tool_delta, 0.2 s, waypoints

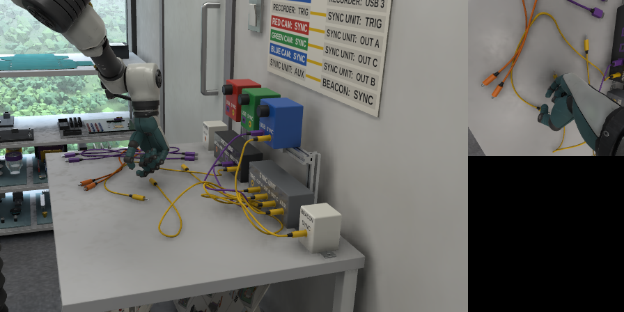R -217 449 1204, -24 71 -67, 41 69 59, 8, tips 18 31 106, 18 63 108, 6 44 74, -10 40 66, -22 39 60. Base. Camera 494, 1 31 95, 100 -3 0

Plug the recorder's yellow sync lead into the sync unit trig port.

R496504501499515533500t500500500i500500500m500500500r500500500l501500499 B500500500
